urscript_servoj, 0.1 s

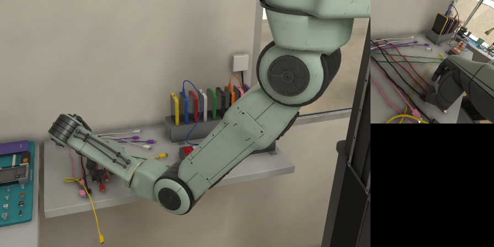R joints 31 29 77 -40 -109 107, 504 -414 863, 11 -17 -98, -83 -55 0, 6, tips 22 38 129, 24 74 131, 8 52 89, -14 48 80. Torso joints 645. Camera 285 672 1612, -2 -88 -47, -100 2 -1
servoj([0.5372, 0.5132, 1.3439, -0.7066, -1.9109, 1.8615])
rq_move(242)
set_thumb([0.022, 0.038, 0.129])
set_index([0.024, 0.074, 0.131])
set_middle([0.008, 0.052, 0.089])
set_ring([-0.014, 0.048, 0.080])
set_torso([0.645])

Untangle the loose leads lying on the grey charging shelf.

servoj([0.5503, 0.5501, 1.2507, -0.6932, -1.8947, 1.9205])
rq_move(243)
set_thumb([0.022, 0.039, 0.129])
set_index([0.024, 0.075, 0.131])
set_ring([-0.014, 0.048, 0.079])
